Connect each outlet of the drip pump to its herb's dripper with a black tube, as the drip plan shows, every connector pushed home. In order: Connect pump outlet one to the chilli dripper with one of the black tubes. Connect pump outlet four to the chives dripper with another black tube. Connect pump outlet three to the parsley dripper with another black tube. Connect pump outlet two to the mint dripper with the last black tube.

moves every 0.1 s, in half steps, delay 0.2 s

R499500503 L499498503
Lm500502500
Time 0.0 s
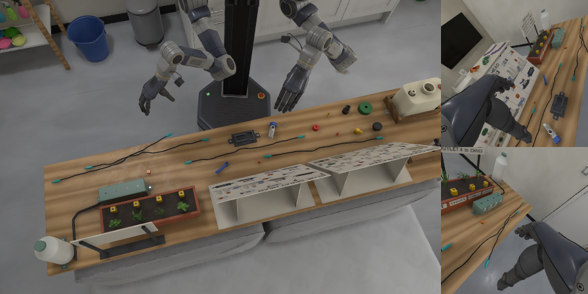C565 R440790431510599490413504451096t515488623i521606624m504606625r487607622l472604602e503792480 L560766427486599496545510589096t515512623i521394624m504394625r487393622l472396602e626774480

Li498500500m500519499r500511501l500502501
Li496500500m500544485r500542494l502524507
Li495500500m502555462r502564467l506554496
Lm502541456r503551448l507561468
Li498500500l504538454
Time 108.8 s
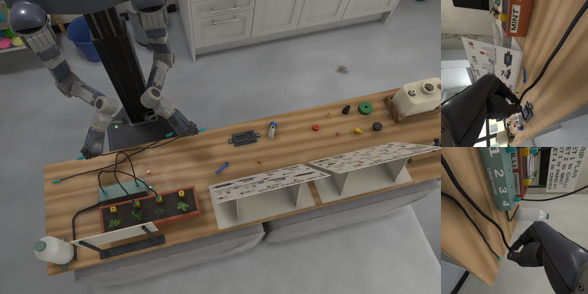C565 R363821390432571481526499403000t515540626i516555627m507545563r490543556l478542551e334811471 L474822419569570520470502596000t516460626i518445627m507455563r490458556l478458551e437810508

R481476474506502465500 L480478476484492529500
R482476475505502463500 L480480475484492529500
R482478475506504465500 L478480476482490530500
R484476475506504465500 L478480476482490530500
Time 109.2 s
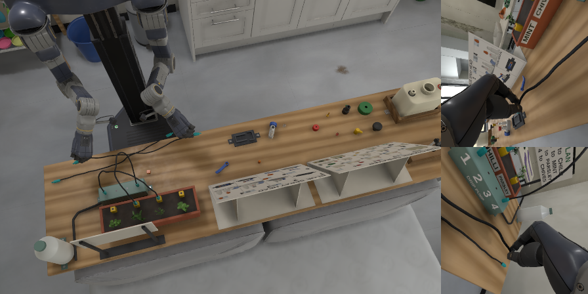C565 R360817384452587486523497403000t515540626i516555627m507545563r490543556l478542551e335811470 L469818413551585514464507593000t516460626i518445627m507455563r490458556l478458551e438811501

R485476476506504465500 L477482474482492530500
R488478477506504465500 L475482475484492529500
R490480478506504465500 L473480476484492529500
R490478478505504463500 L473482476482492530500
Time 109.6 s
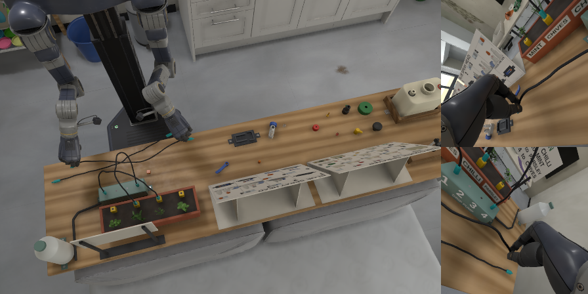C565 R357813379477597492519496402000t515540626i516555627m507545563r490543556l478542551e338810465 L463815407529595505456509589000t516460626i518445627m507455563r490458556l478458551e439811494

R490478478505504463500 L471484475482492530500
R491480480506504465500 L470484473483492527500
R493480479506504465500 L470484473483492527500
R496478480506504465500 L468484474482492530500
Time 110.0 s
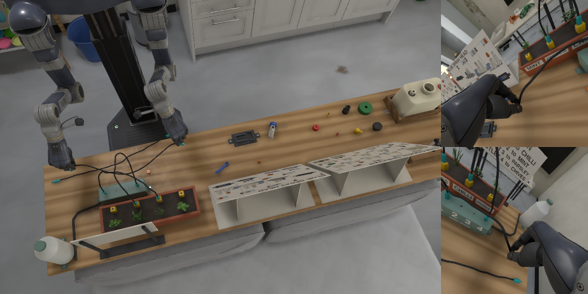C565 R356809374504600497515496401000t515540626i516555627m507545563r490543556l478542551e339809459 L456811400507599493448510585000t516460626i518445627m507455563r490458556l478458551e440810489

R498478479506504465500 L465486473482492530500
R498480480506504465500 L465486473482492530500
R499480482506502465500 L463486474482492530500
R501480481504504466500 L462486473482492530500
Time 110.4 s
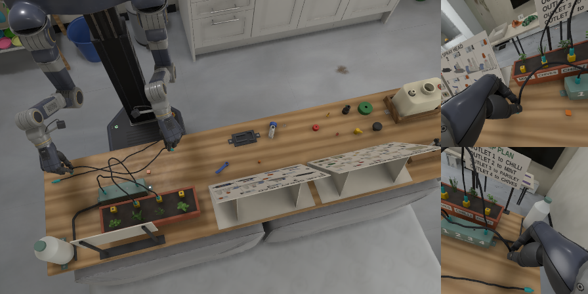C565 R356804369531595501511497401000t515540626i516555627m507545563r490543556l478542551e340808452 L448808393485597480441508580000t516460626i518445627m507455563r490458556l478458551e440810486

R506482477504504466500 L460488472484492529500
R510484467504504470500 L461488473483492527500
R517488452504502478500 L464490476485492526500
R526492438503502485500 L471492479487494523500
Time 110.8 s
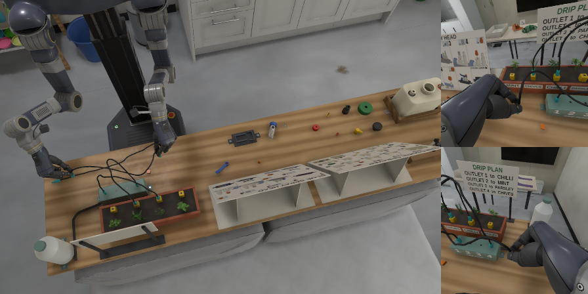C565 R358800363555583504508499400000t515540626i516555627m507545563r490543556l478542551e340806447 L439805386466588466434504575000t516460626i518445627m507455563r490458556l478458551e439810486

R535494422501502493500t501514495i503486495 L479492486490496515500
R541496412t501516494i503484494 L486496491494498510500
R548500417t501517494i503482494 L494498497
R556504431t501519493i503479492
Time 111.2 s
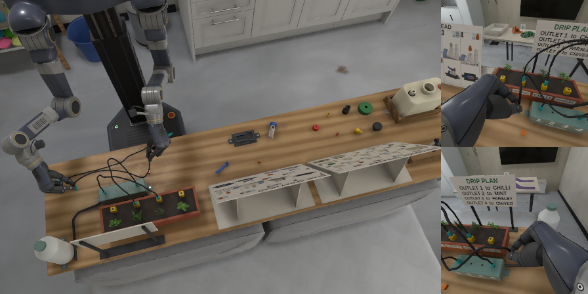C565 R365798347563578505507500400000t516541625i517556627m507545563r490543556l478542551e341801437 L432803381455579457431500572000t516460626i518445627m507455563r490458556l478458551e439810486

R569506456t501521492i503477491
R580510480t502523491i505476490
R583520498
R575526509t502520493i504479492
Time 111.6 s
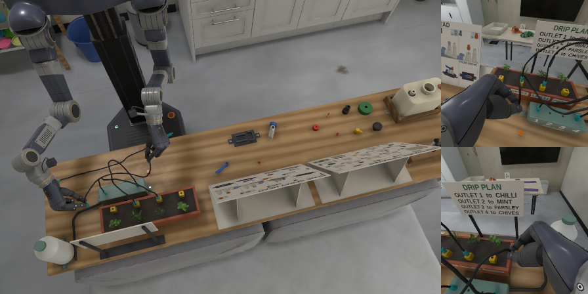C565 R379799334563578505507501400000t515540625i516555627m507545563r490543556l478542551e345795427 L432803381454578457431499572000t516460626i518445627m507455563r490458556l478458551e438810486

R558528510499500498500t501514495i503485495
R538528507t501512496i503486496
R519522506
R506512503
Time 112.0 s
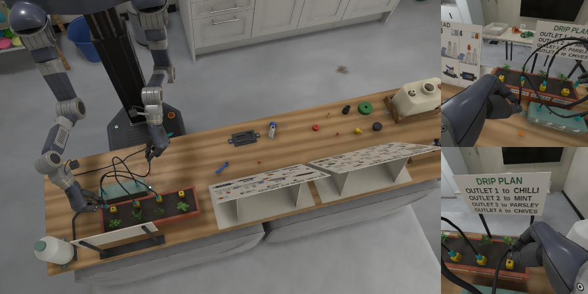C565 R393805334563577505507500400000t515540625i516556627m507545563r490543556l478542551e350795430 L432803381454578457431499572000t516460626i518445627m507455563r490458556l478458551e438810486

Ri501487496
R499500503
hold
hold
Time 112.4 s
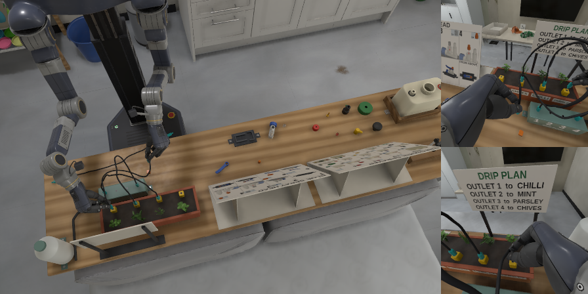C565 R395808335563577504507500400000t516539626i517555627m507545563r490543556l478542551e350796431 L432803381454578457431499572000t516460626i518445627m507455563r490458556l478458551e438810486

R500502504507500501500t500515495i501485495
R501504506513500500500t500517494i502483494
Rt501518494
hold
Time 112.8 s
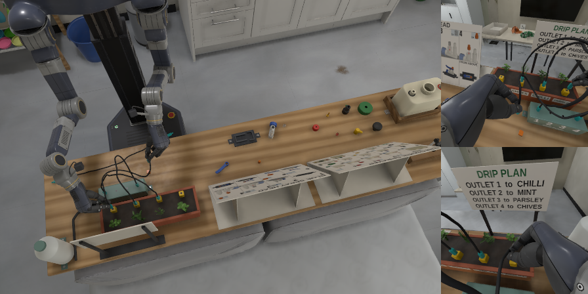C565 R395808335563577507507504400000t515540626i516555626m507545563r490543556l478542551e350796431 L432803381454578457431499572000t516460626i518445627m507455563r490458556l478458551e438810486

R499500503
hold
R500504500
R498506496
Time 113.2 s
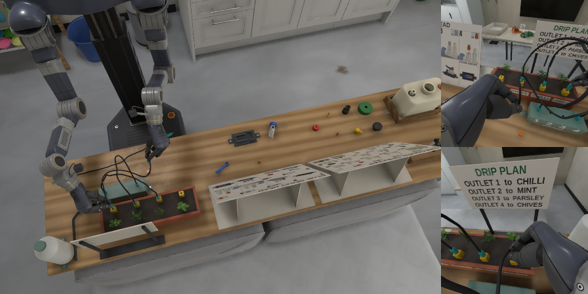C565 R395809335563577509507506400000t516540626i517555627m507545563r490543556l478542551e351795430 L432803381454578457431499572000t516460626i518445627m507455563r490458556l478458551e438810486

R494506494
R494504494
R498506496
R499508503
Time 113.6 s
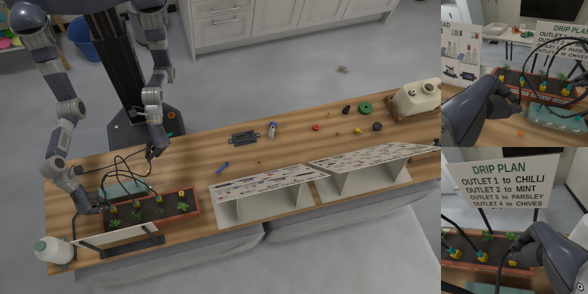C565 R395810334563577509507506400000t516540626i517555627m507545563r490543556l478542551e350795430 L432803381454578457431499572000t516460626i518445627m507455563r490458556l478458551e438810486

R499514507
R501520506t501520492i503479492
R501518506t501523491i503477490
Rt502526489i505474488
